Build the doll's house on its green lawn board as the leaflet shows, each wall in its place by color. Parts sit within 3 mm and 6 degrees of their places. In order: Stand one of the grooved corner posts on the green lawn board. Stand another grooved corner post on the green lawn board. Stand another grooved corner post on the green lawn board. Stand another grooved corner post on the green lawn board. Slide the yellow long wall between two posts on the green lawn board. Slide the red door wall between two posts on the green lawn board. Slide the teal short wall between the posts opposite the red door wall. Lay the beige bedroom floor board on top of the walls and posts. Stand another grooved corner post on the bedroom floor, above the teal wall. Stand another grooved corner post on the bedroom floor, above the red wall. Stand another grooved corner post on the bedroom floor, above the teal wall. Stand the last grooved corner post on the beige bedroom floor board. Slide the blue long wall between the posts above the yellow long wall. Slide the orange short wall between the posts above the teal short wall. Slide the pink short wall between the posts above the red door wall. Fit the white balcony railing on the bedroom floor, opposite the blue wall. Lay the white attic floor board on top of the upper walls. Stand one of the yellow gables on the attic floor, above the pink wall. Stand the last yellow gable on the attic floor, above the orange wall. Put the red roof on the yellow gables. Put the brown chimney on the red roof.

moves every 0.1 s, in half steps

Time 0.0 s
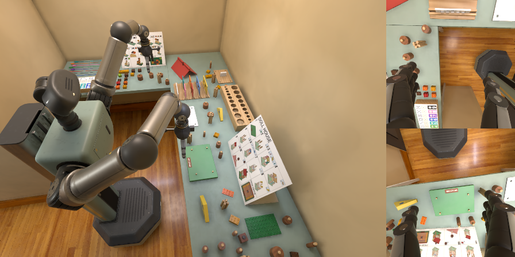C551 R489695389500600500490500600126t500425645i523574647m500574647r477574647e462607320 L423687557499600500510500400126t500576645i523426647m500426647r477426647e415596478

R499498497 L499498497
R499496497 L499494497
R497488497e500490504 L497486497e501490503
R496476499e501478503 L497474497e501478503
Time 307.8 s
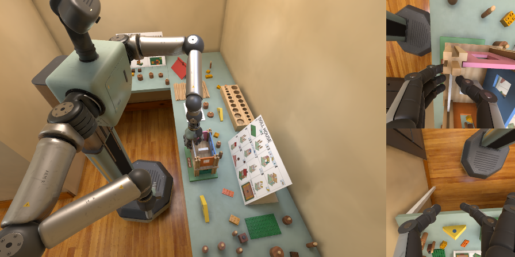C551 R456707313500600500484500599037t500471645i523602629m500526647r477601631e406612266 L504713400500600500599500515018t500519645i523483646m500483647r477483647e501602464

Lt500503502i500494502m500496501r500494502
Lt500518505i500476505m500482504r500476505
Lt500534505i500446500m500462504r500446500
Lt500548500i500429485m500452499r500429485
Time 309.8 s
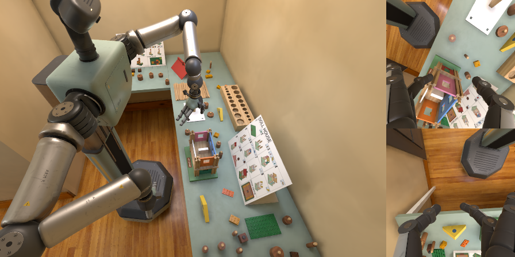C551 R456707313500600500484500599037t500471645i523602629m500526647r477601631e406612266 L505690433501600500582500557078t500553645i523402633m500458647r477397629e493589500

L501522620500444500500t500491500m500512500e457518600
L501522620500444500500t500490500m500511500e450520597
L502524624502444500500t500491500m500505500
L503522620500446500500t500491500m500504500
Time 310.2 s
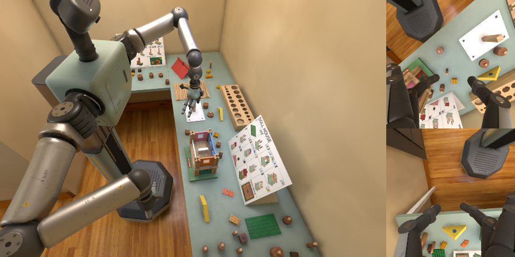C551 R456707313500600500484500599037t500471645i523603629m500526647r477601631e406613266 L506695463501600500547499588055t500542645i523402633m500470647r477397629e482594522

L505522620500444500500t500490500
L503524618500446500500t500489500
L503524616500450500500t500497500i500496496m500506499e431524562
L502530610502456500500t500491498i500498498m500517495r500504504
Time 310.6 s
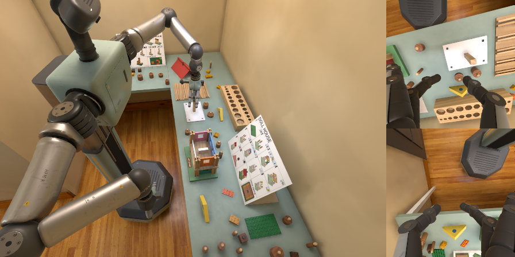C551 R456707313500600500484500599037t500471645i523602629m500526647r477601631e406613266 L506700486500600500512500599043t500534645i523402633m500473647r477397629e466600540

L501538591502462498500t500498500i500495496m500499500r500499500
L501548569500470498500t500497500m500499501r500500499
L502554547500476500500m500491502
L501554531500484500500r500498498
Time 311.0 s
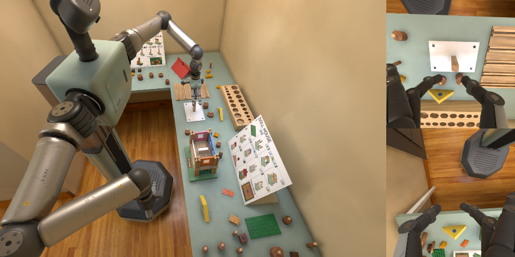C551 R456707313500600500484500599037t500471645i523603629m500526647r477601631e406613266 L507712503500600500487500599038t500530645i523399630m500475646r477401632e458606545

L499546516500492498500
L497534506
L498524502
L498514500500500500500
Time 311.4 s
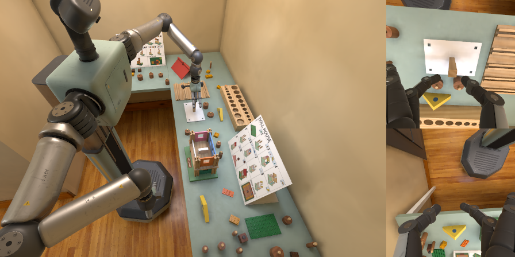C551 R456707313500600500484500599037t500471645i523602629m500526647r477601631e406613266 L507720504500600501484499599040t500530645i523398630m500472646r477399631e459609545

hold
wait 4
L498498500
L498498498
hold
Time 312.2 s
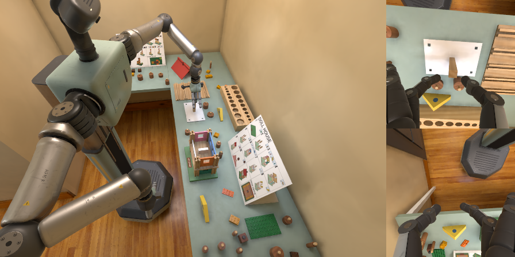C551 R456707313500600500484500599037t500471645i523602629m500526647r477601631e406613266 L507720504500600501484499599040t500530645i523398630m500472646r477399631e459609545

hold
L496502501r500498498
L493518505500498500500t500497500m500503500
L492538509t500496500m500504500
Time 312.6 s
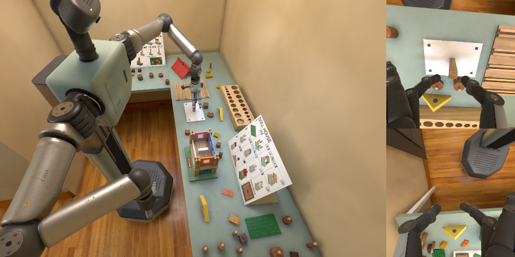C551 R456707313500600500484500599037t500471645i523602629m500526647r477601631e406613266 L506721504500600501484499599039t500530645i523398630m500473646r477399631e459610545

L495544507498498500500t500496500m500504500r500498498e503526496
L496540501t500498500i500499499m500503500e503532496
L498528500t500491498i500501501m500514496r500501500
L498518500t500498500i500499499m500501500r500498498
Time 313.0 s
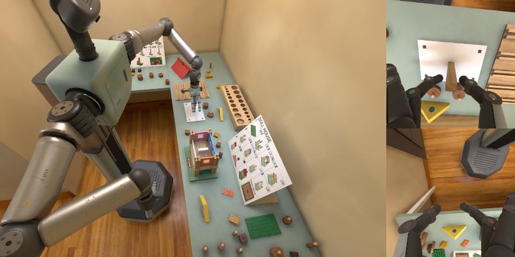C551 R456707313500600500484500599037t500471645i523602629m500526647r477601631e406612266 L506730505500600500483500599028t500525644i523399631m500480646r477401632e460615544

L498508500t500494499i500500499m500507498r500498498
Lt500502501i500498498m500494502
Li500497497r500496496
Li500497498
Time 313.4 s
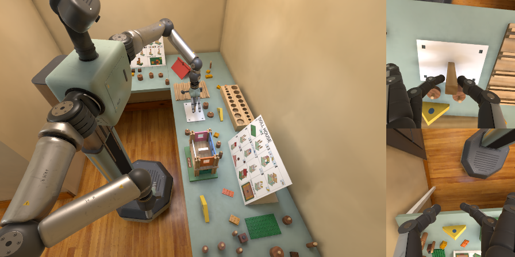C551 R456707313500600500484500599037t500471645i523602629m500526647r477601631e406612266 L506731505500600500483500599024t500522644i523400632m500481645r477402633e460616544

Lt500499501i500497497m500500501
Lt500496500i500498498m500504500
Lt500495500m500505500
Lt500495500m500505500r500495496
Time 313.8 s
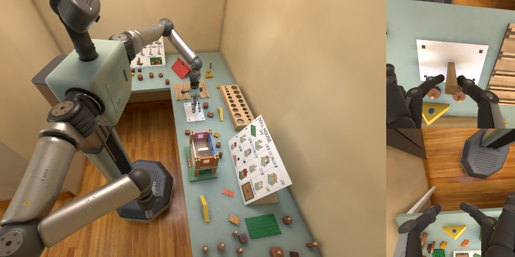C551 R456707313500600500484500599037t500471645i523603629m500526647r477601631e406612266 L506731505500600500483500599022t500521645i523398629m500481647r477402633e460616544

Lt500495500m500505500
Lt500501500m500505500
Lt500499500m500501500
Lt500490496i500502502m500514494r500500499
